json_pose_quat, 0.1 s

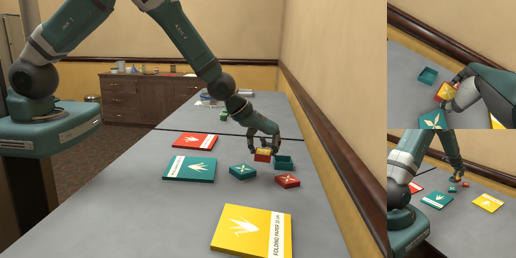R 668 132 862, 6 25 -97, 99 -15 2, 27, tips 15 16 125, 15 74 126, 6 43 71. Camera 598 -638 1175, -17 93 -31, 98 18 0
{"arm": {"position": [0.668, 0.132, 0.862], "rotation": [0.078, -0.752, -0.646, -0.106], "gripper": 0.027, "thumb": [0.015, 0.016, 0.125], "index": [0.015, 0.074, 0.126], "middle": [0.006, 0.043, 0.071]}}

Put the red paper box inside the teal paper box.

{"arm": {"position": [0.705, 0.172, 0.862], "rotation": [0.074, -0.731, -0.671, -0.099], "gripper": 0.024, "thumb": [0.016, 0.019, 0.124], "index": [0.015, 0.071, 0.125]}}
